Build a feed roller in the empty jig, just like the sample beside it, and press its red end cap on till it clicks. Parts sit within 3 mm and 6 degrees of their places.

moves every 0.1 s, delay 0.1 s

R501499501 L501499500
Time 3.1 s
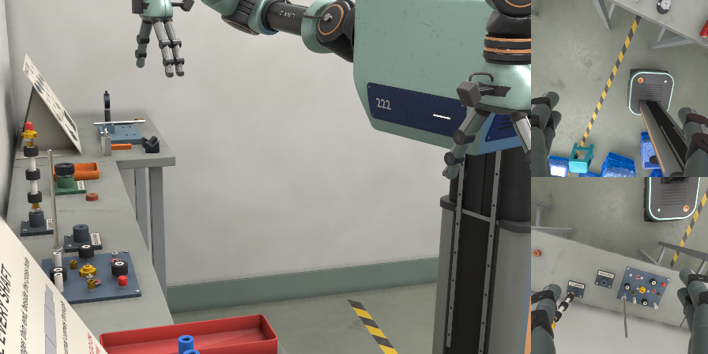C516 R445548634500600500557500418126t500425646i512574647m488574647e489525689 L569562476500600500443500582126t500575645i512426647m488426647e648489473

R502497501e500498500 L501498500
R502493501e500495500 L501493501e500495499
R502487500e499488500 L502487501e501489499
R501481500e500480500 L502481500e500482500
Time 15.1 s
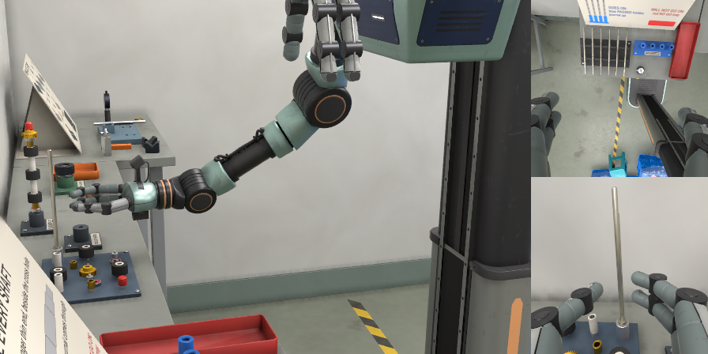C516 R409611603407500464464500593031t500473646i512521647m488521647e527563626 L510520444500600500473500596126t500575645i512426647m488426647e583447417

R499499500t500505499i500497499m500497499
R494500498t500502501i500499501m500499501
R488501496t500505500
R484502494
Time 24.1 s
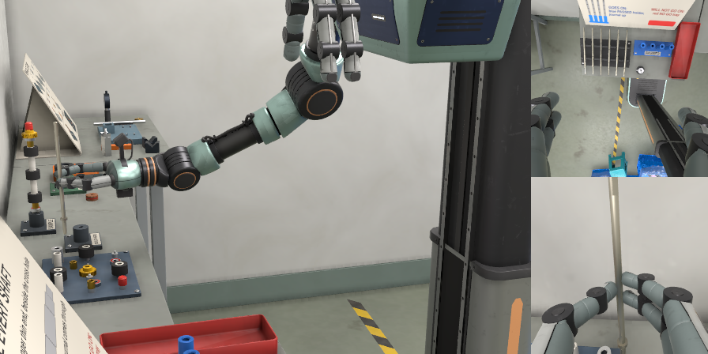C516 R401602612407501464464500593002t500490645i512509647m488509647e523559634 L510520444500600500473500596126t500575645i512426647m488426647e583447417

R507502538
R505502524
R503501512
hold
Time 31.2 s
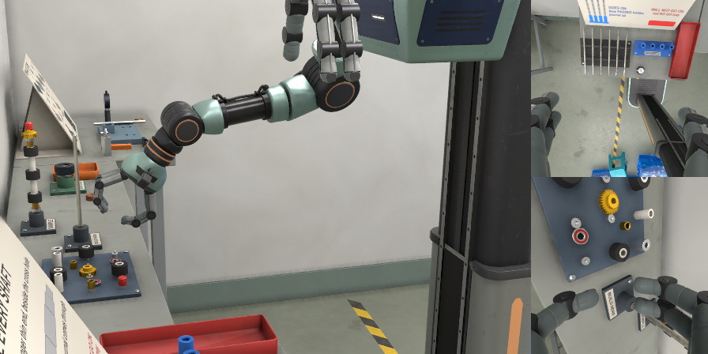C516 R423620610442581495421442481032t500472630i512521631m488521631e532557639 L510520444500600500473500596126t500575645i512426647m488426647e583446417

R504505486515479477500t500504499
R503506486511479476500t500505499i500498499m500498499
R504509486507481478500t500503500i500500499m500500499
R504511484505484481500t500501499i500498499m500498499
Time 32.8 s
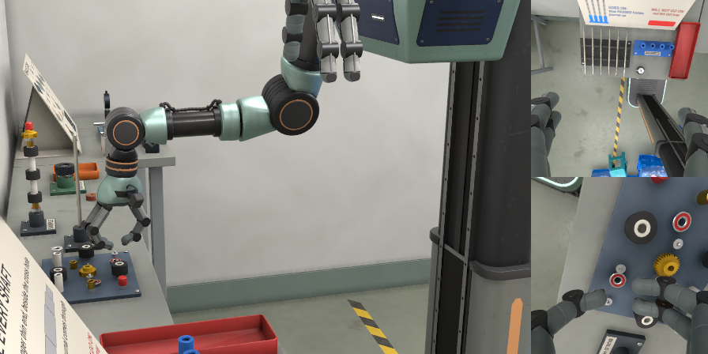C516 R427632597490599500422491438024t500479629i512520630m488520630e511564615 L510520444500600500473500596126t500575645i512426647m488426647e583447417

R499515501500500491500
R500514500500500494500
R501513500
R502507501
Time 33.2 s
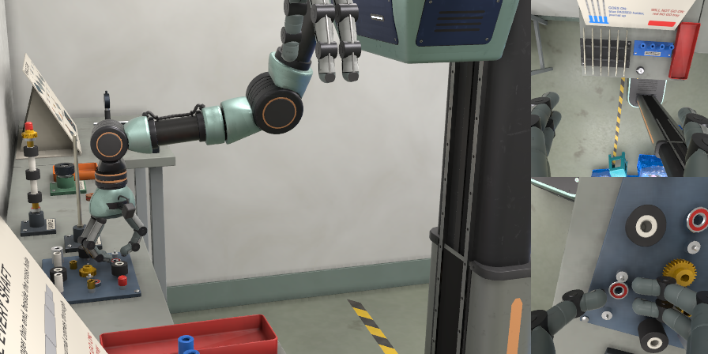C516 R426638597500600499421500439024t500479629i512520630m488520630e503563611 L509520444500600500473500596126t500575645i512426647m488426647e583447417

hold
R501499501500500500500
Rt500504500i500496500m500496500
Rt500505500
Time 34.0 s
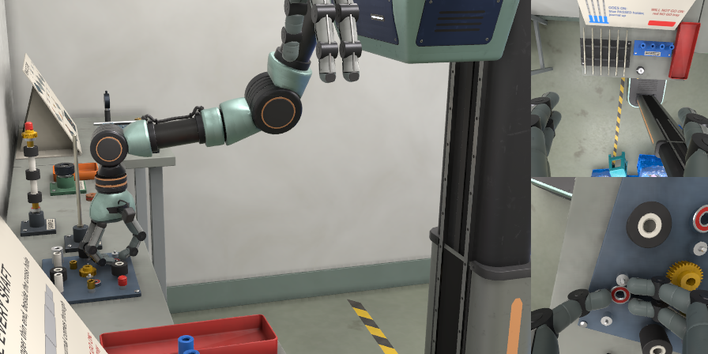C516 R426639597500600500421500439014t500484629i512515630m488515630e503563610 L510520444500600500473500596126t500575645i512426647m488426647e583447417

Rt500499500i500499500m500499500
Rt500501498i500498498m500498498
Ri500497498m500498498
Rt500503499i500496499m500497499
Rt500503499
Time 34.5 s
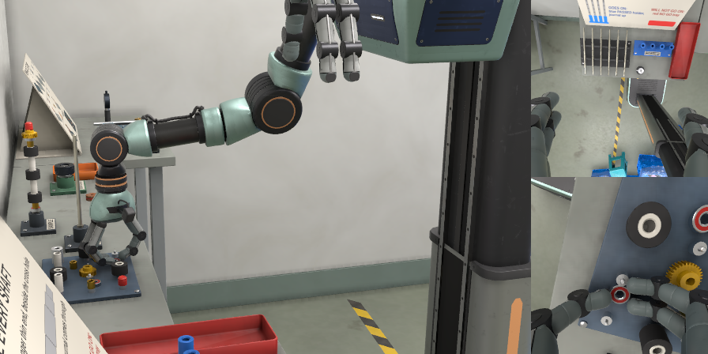C516 R426639597500600500421500439014t500484629i512515630m488515630e503563610 L510520444500600500473500596126t500575645i512426647m488426647e583447417

hold
hold
R501491501
R500481502500500501500
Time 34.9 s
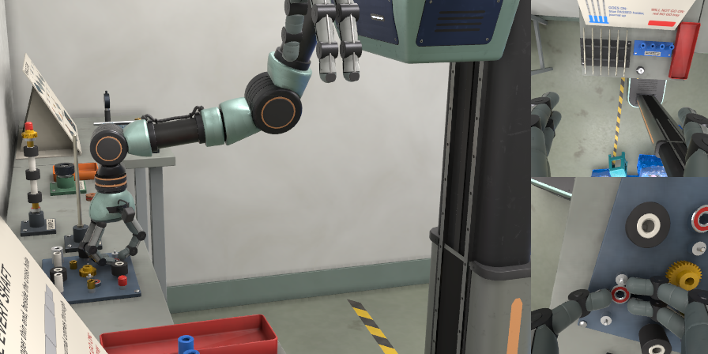C516 R426639597500600500421500439014t500484629i512515631m488515631e503563610 L510520444500600500473500596126t500575645i512426647m488426647e583447416

R498472506501499506500i500496498m500496498
R496465509501497511500t500503499
R494458512501496514500
R493456514501496516500t500501501i500498501m500498501
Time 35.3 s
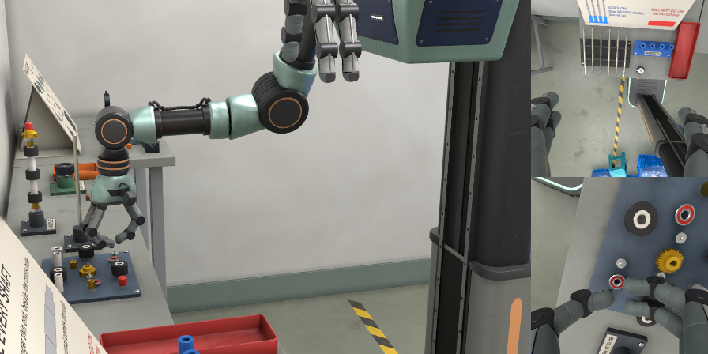C516 R425629599492600501422494437008t500487628i512511630m488512629e507563615 L510520444500600500473500596126t500575645i512426647m488426647e583447416

R494469510500497511500t500503501i500496501m500497501
R498488504500499504500t500503501m500497501
Rt500504500i500495500m500496500
Rt500504500i500496500m500495500
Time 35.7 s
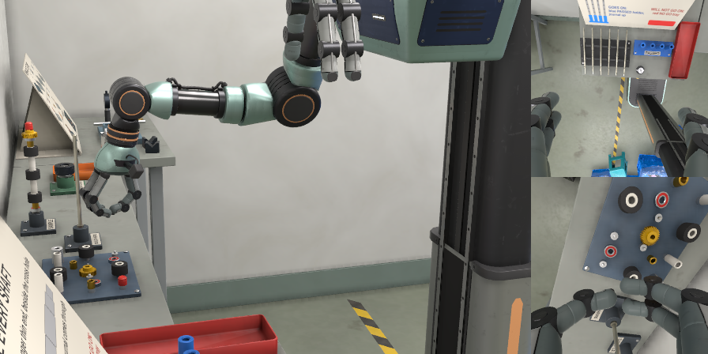C516 R423617603478597501427484434002t500489629i512508631m488509630e512562623 L510520445500600500473500596126t500575645i512426647m488426647e583447417

R501501500t500493500i500508500m500507500
R503507498500498499500t500487501i500514500m500513500
R505516497500497497500
R506524494500496495500
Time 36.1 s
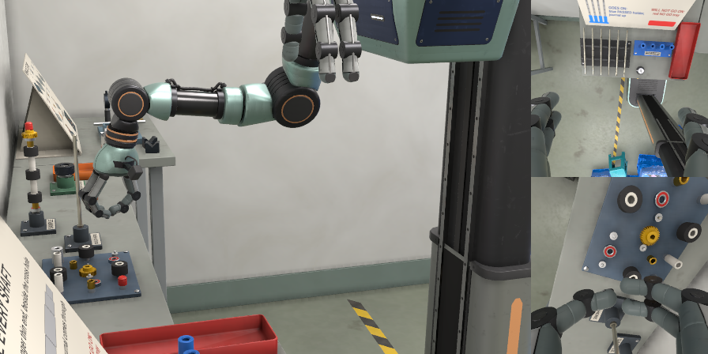C516 R423618603478598501427484434009t500486629i512512630m488512630e512562623 L510520444500600500473500596126t500575645i512426647m488426647e583447417

R506526493500496495500
R505522494500496496500
R504515496500497497500i500501500
R503506499
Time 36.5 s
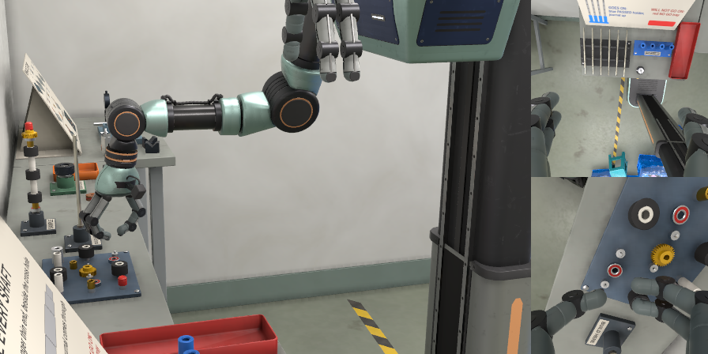C516 R425628600485599500430489430024t500479630i512519631m488520630e511564617 L510520444500600500473500596126t500575645i512426647m488426647e583447417

R502501500
hold
hold
R500505501500500497500
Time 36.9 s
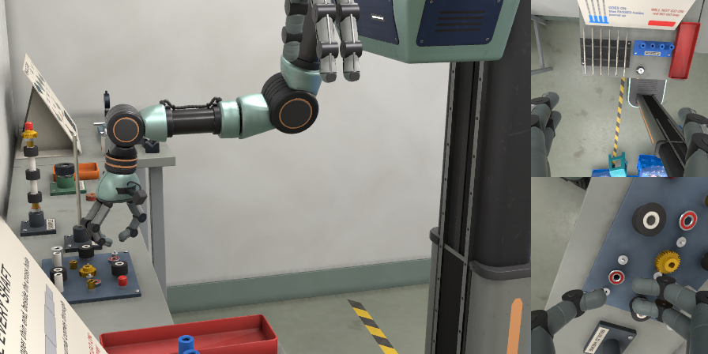C516 R425630600486599500431490429024t500478630i512520631m488520630e511564617 L510520444500600500473500596126t500575645i512426647m488426647e583447417

R499511501500500493500
R499515501500500490500
R500515501500500490500
R501515500500500494500
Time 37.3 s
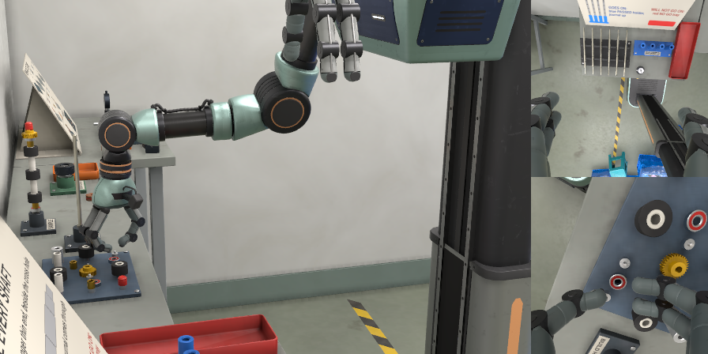C516 R425634600494600500430496429024t500478630i512520631m488520630e506563614 L510520444500600500473500596126t500575645i512426647m488426647e583447417

R501513500
R502507501
hold
hold
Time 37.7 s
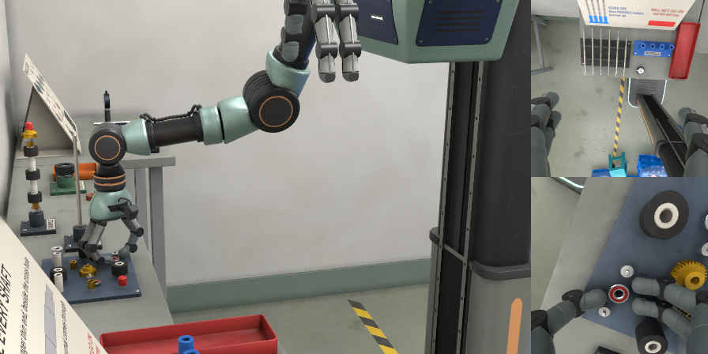C516 R425639600500600500430500429024t500478630i512520631m488520630e502562611 L510520444500600500473500596126t500575645i512426647m488426647e583447416

Rt500505499i500496500m500496500
R500500500t500506499i500495500m500495500
Rt500505500i500495500
Rt500503500i500495500m500495500
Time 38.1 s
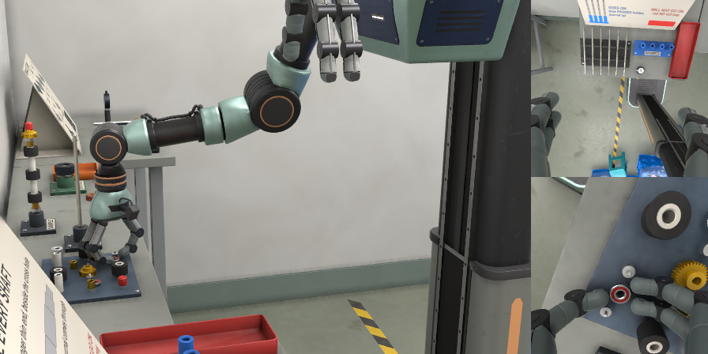C516 R425639600500600500430500429019t500482629i512518631m488517630e502562611 L510520444500600500473500596126t500575645i512426647m488426647e583447417

Rt500502500i500495500m500495500
Rt500498500i500495500m500500501
Rt500499499i500500499m500499499
Rt500502498i500499498m500498498
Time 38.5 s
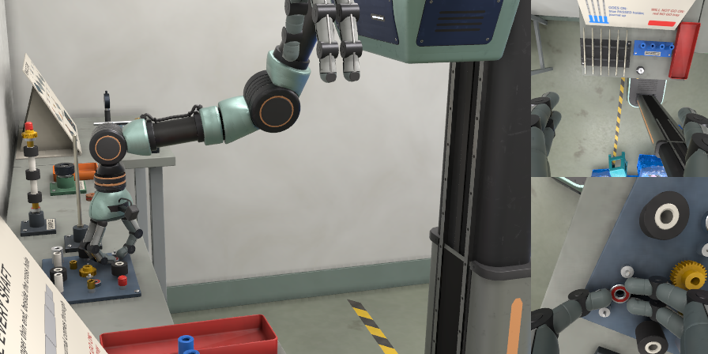C516 R425639600500600500430499429013t500483630i512513631m488514631e502562611 L510520444500600500473500596126t500575645i512426647m488426647e583447417

Rt500504498i500498498m500496498
Ri500498499m500497499
Rt500503499i500498500
hold
hold
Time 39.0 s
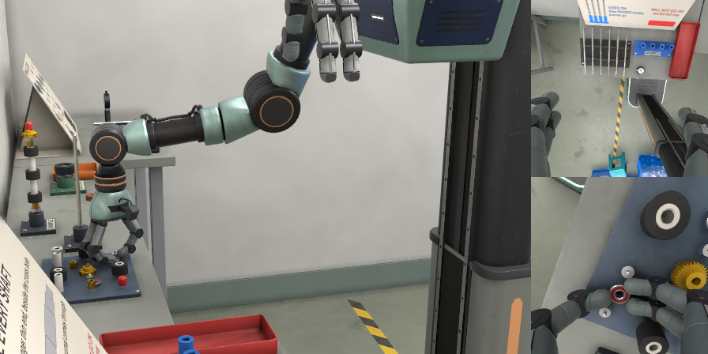C516 R425639600500600500430500429013t500483629i512513630m488514631e502562611 L510520444500600500473500596126t500575645i512426647m488426647e583447417

R500491501
R500481502
R498472505501499505500
R497467507501498510500
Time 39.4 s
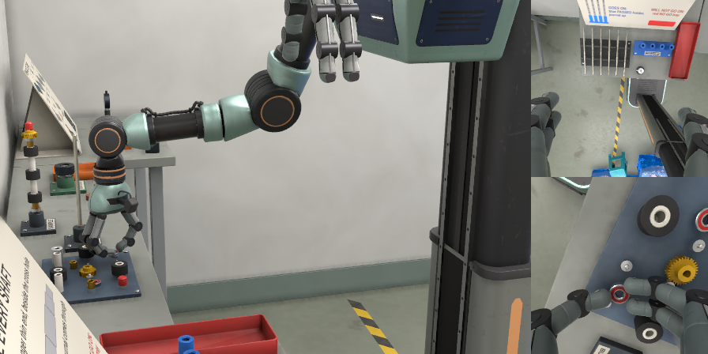C516 R425634600499600500430499429013t500483629i512512631m488514631e503562612 L510520444500600500473500596126t500575645i512426647m488426647e583447417

R495460511501497514500
R493454513501496516500i500498499
R492453515501495517500i500497499
R490453515501495516500
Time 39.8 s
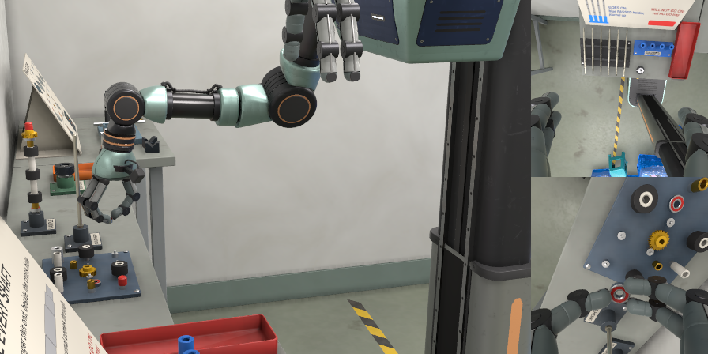C516 R422617604478598501435487425013t500483629i512512631m488514631e510562622 L510520444500600500473500596126t500575645i512426647m488426647e583447416

R488452517501496507500
R485452519501496498500i500498499
R482453521502496493500
R481454522502495491500
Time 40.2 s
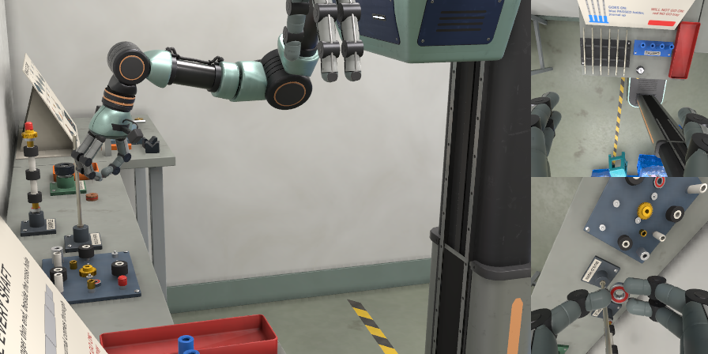C516 R416598612471596502441484421013t500483630i512512631m488514631e509556635 L510520444500600500473500596126t500575645i512426647m488426647e583447417

R481456523501495490500
R482462524501496489500
R482475524500497488500
R482488522499497486500
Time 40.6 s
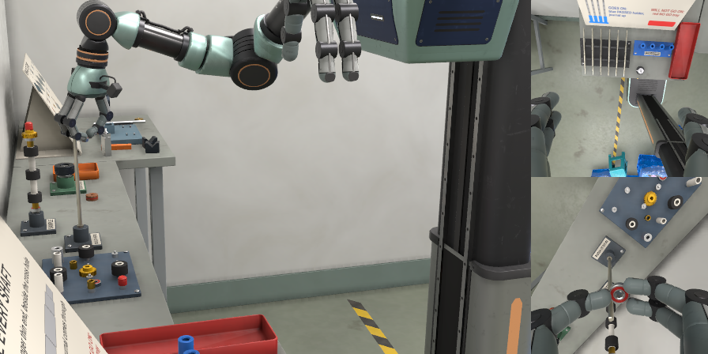C516 R408582621485599502444493417013t500483630i512512631m488514631e493546639 L510520444500600500473500596126t500575645i512426647m488426647e583447417

R486498517499498488500
R490501512500499492500
R496502507t500504498
hold
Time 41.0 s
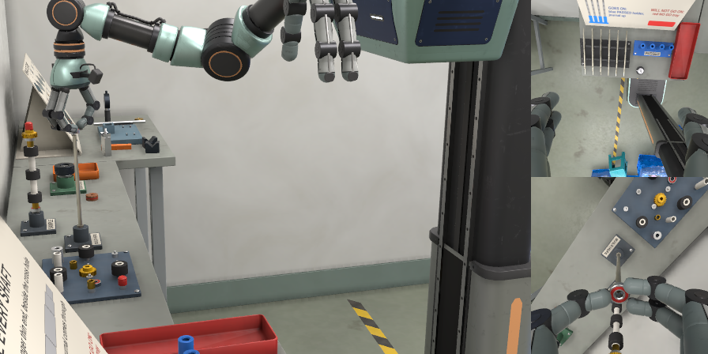C516 R403581628500600500446500416013t500483630i512512631m488514631e481541633 L509520444500600500473500596126t500575645i512426647m488426647e583447416

hold
R502498500
hold
hold
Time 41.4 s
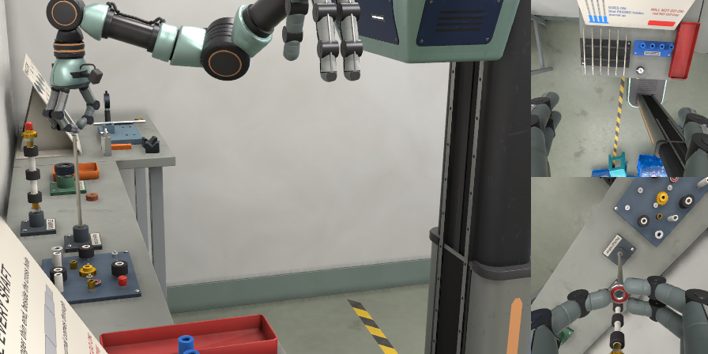C516 R403581628500600500446500416013t500483630i512512631m488514631e480540632 L510520445500600500473500596126t500575645i512426647m488426647e583447416

hold
R501499499
hold
R502499500
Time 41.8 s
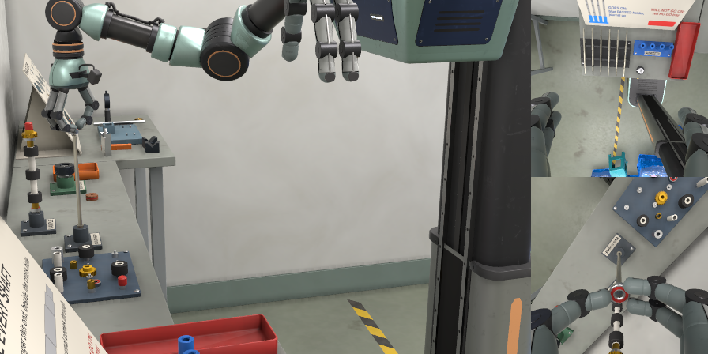C516 R403581628500600500446500416013t500483630i512512631m488514631e480540632 L510520444500600500473500596126t500575645i512426647m488426647e583447416

hold
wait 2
R503500500
R503502500
R503504501
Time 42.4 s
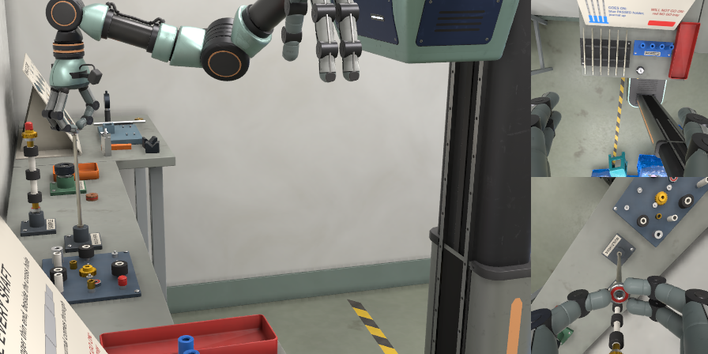C516 R403581628500600500446500416013t500483630i512512631m488514631e481541632 L510520445500600500473500596126t500575645i512426647m488426647e583447416

R502504501
R501504500
R501503500
R501501500
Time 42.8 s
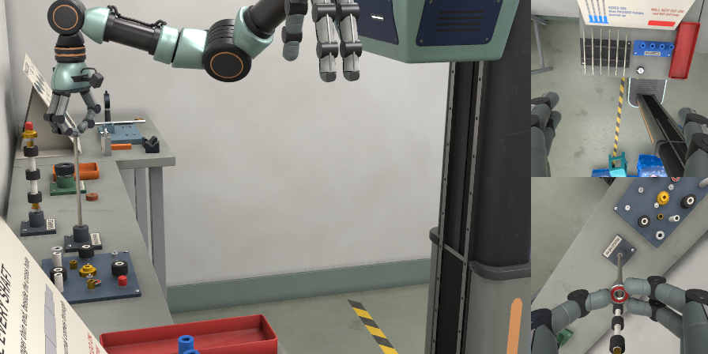C516 R403583628500600500446500416013t500483630i512512631m488514631e481541632 L510520445500600500473500596126t500575645i512426647m488426647e583447416

hold
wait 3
R502499501
hold
hold
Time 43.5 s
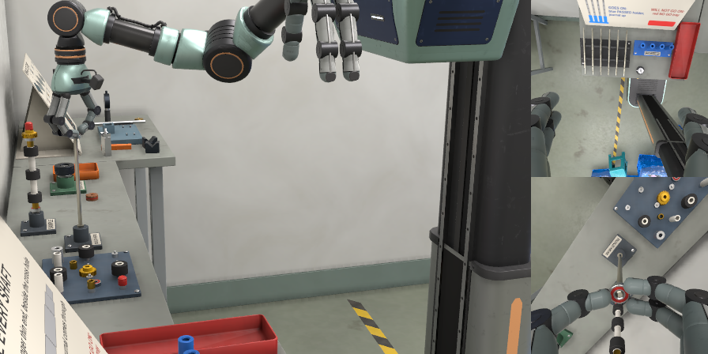C516 R404584628500600500446500416013t500483630i512512631m488514631e481541632 L510520445500600500473500596126t500575645i512426647m488426647e583447416

hold
R501504500501500502500
R501510500503500505500
R502516499505500509500
R502519499508500513500
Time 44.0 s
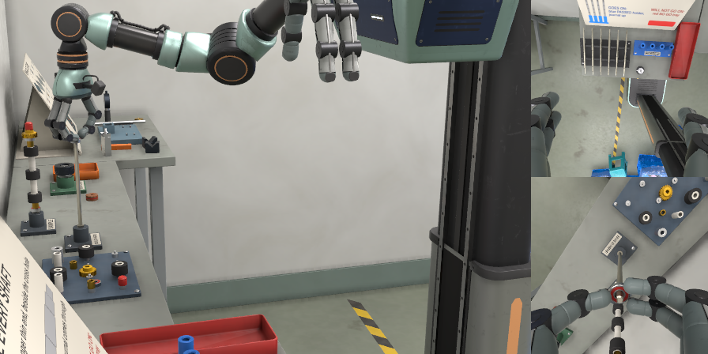C516 R403587628495600503446500416013t500483630i512512631m488514631e483543633 L510520445500600500473500596126t500575645i512426647m488426647e583447416

R503521499510500516500
R503522499510500517500
R503522499509500516500
R502523499509500514500
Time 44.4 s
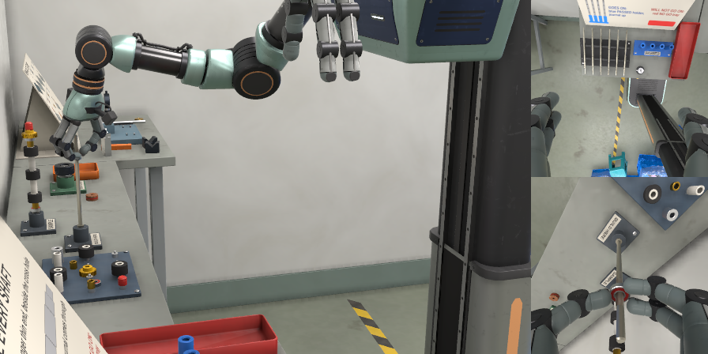C516 R403596628474595517446500416012t500483629i512512630m488514631e494550634 L510520445500600500473500596126t500575645i512426647m488426647e583447416

R501529499506500509500
R501537500
R501542501
R501544501
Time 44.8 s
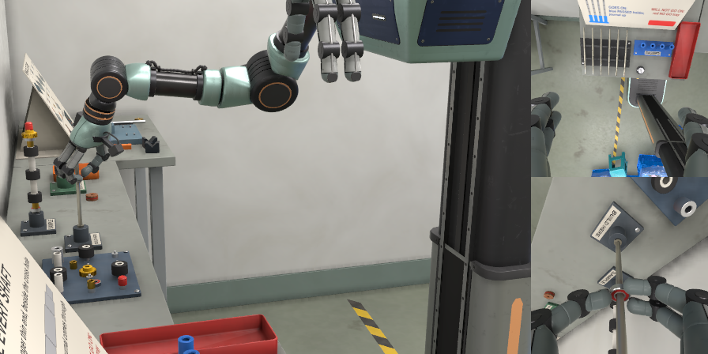C516 R403608628464590523446500416013t500484629i512512630m488515631e502556630 L510520444500600500473500596126t500575645i512426647m488426647e583447417

R501543501
R501539500m500495498
R502532500
R501522500t500503499i500499500m500496498
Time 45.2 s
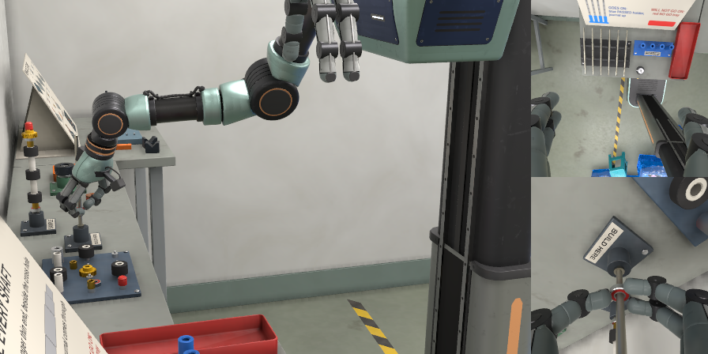C516 R403625628465591523446500416013t500484629i512512630m488515632e502559624 L510520444500600500473500596126t500575645i512426647m488426647e583447417

R501513500t500501500m500499499
R501505500t500499500i500501500m500501500
Rt500498500i500503500m500503500
R501499500t500496500i500504500m500504500
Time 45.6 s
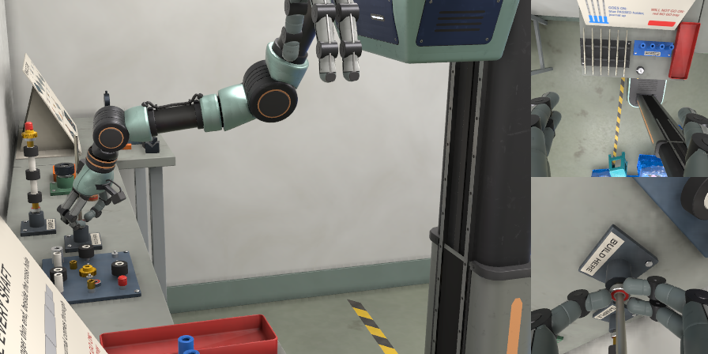C516 R403630628464591523446500416013t500483629i512512630m488515632e501559622 L510520444500600500473500596126t500575645i512426647m488426647e583447417

Rt500491500i500511500m500509499
Rt500493500
hold
hold
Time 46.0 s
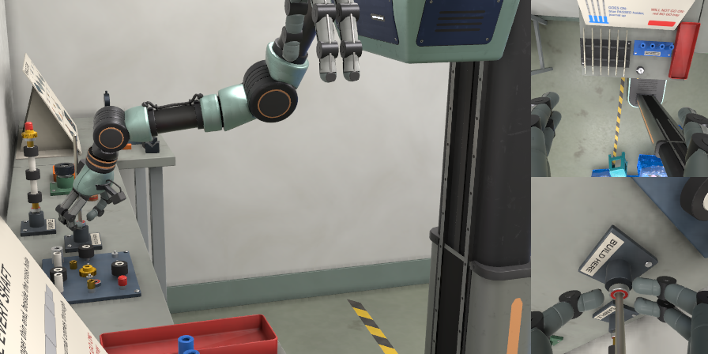C516 R403630628464591523446500416029t500476629i512522630m488523631e502559622 L510520444500600500473500596126t500575645i512426647m488426647e583447417

hold
R510497495
R519492489
R524482486
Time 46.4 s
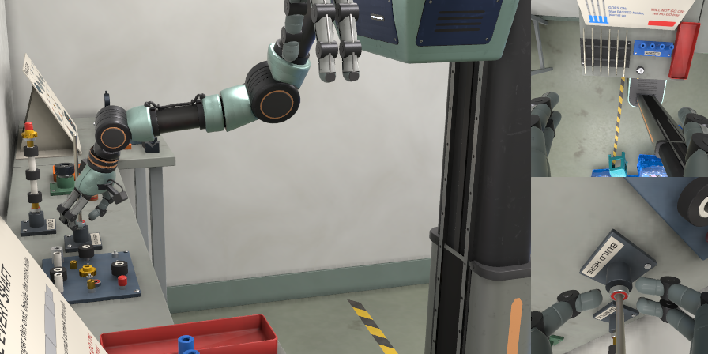C516 R406629626465591523446500416032t500475629i512523630m488524631e503560622 L510520444500600500473500596126t500575645i512426647m488426647e583447417

R523471487
R517470491
R510476495
R504487498
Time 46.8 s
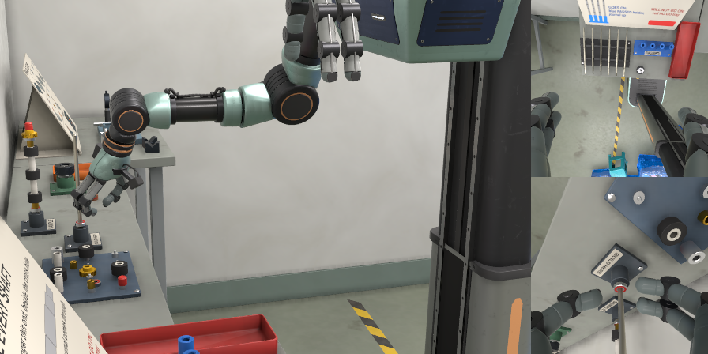C516 R414619621464590523446500416032t500475629i512523630m488524631e512561625 L510520444500600500473500596126t500575645i512426647m488426647e583447417

hold
hold
hold
R501499501
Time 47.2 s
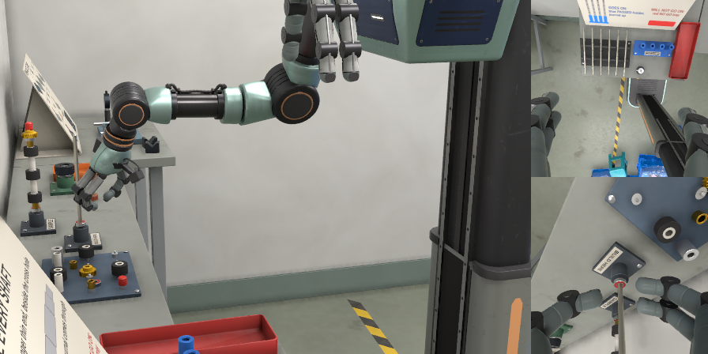C516 R414617621464591523446500416032t500475629i512523630m488524631e512561626 L510520444500600500473500596126t500575645i512426647m488426647e583447417

Rt500495506i500506506m500505506
Rt500479515i500522515m500521514
Rt500462517i500539517m500538516
Rt500461510i500542509m500542509
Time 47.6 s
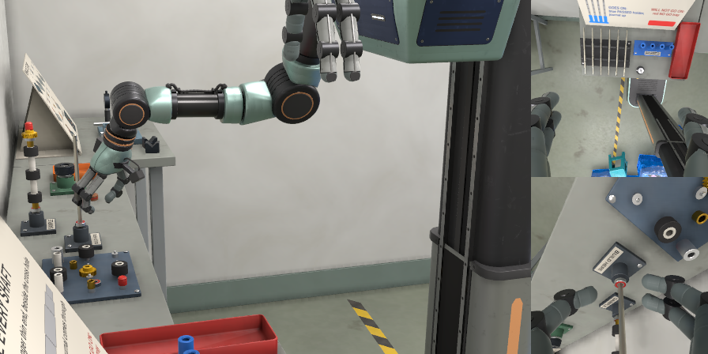C516 R414617621464591523446500416057t500463640i512537641m488537641e512561626 L510520444500600500473500596126t500575645i512426647m488426647e583447417

Ri500529502
R501499500t500484498i500514499m500514499
Ri500505499
Rm500502500
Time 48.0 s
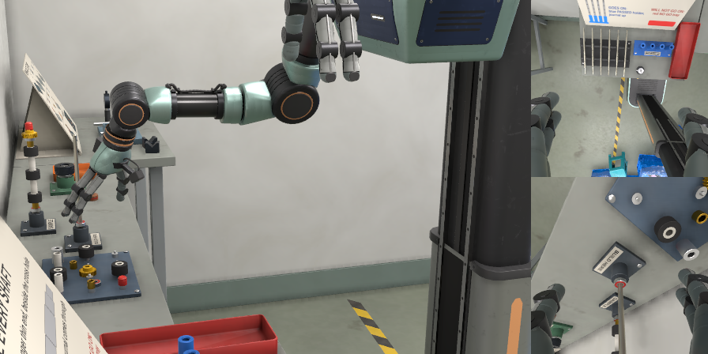C516 R414617621464591523446500416126t500426646i512573647m488573647e512561626 L510520444500600500473500596126t500575645i512426647m488426647e583447417

R501499499500499500500t500504500i500496500m500495500
R502500492500494500500t500513500i500488500m500488500
R504502482501488499500i500488500m500488500
R506503470502481499500t500510500i500489500m500489500
R507503461502476499500t500507500i500489500m500489500
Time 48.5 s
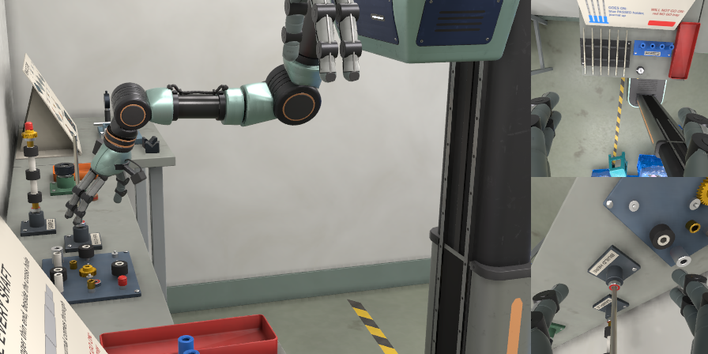C516 R414618617463591521453501412110t500436646i512563647m488563647e513562625 L510520445500600500473500596126t500575645i512426647m488426647e583447417

R508504456502472499500t500506500i500489500m500489500
R508505454502470498500t500505500i500489500m500489500
R508506453502470497500t500506500i500489500m500489500
R507505453503470496500t500507500i500489500m500489500
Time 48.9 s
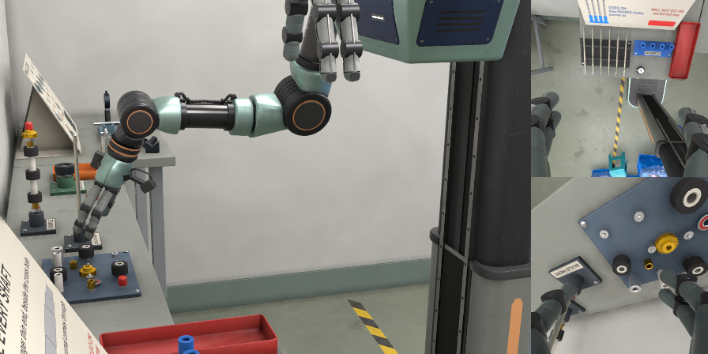C516 R417620600460591509489505401090t500443646i512551647m488551647e517566616 L510520444500600500473500596126t500575645i512426647m488426647e583447417

R507505454503471495500t500508500i500489500m500489500
R506505454503471494500t500509500i500488500m500488500
R506506456502473493500t500509500i500488500m500488500
R506507462502479493500t500509500i500488500m500488500
